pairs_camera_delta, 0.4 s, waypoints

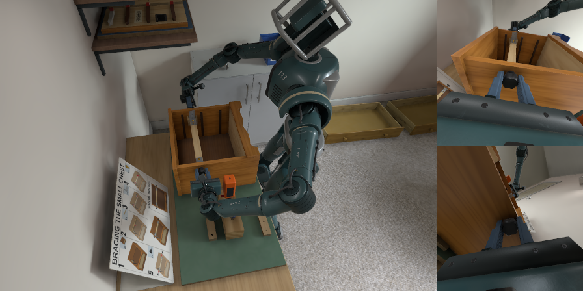R -139 -184 1334, 18 74 -65, -19 -63 -76, 29. L -68 107 1074, -20 -54 81, 98 -8 19, 29. Base. Camera 1850, 0 -67 -75

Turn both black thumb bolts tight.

R: position x=+1 y=+0 z=+0 rotation rx=-0.2 ry=-0.1 rz=+0.2 grip=+10 | L: position x=+0 y=+0 z=+0 rotation rx=-0.2 ry=+0.2 rz=-0.4 grip=+10 | base forward=+0 left=-1 turn_left=+0.0
